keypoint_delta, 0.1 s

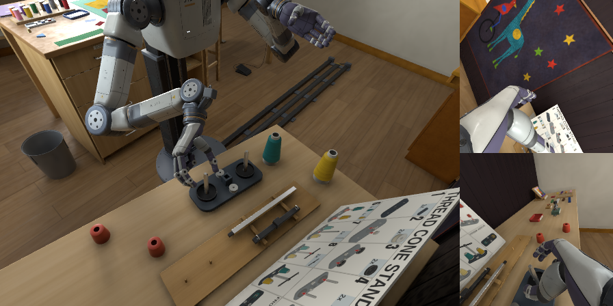R -57 513 406, 49 67 -56, -75 1 -66, 58, tips 15 11 124, 24 84 125, 6 84 125, -10 40 64, -22 39 57. L 225 253 708, -4 2 -100, -97 -22 4, 96, tips 15 12 123, 21 -106 124, 4 -106 125, -13 -107 122, -28 -104 102. Base. Camera 601, 2 73 69, 100 -2 0

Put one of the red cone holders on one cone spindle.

R484484512503500503496500497t500499500i500501500m500501500r500500502l501500502 L500500500 B500500500
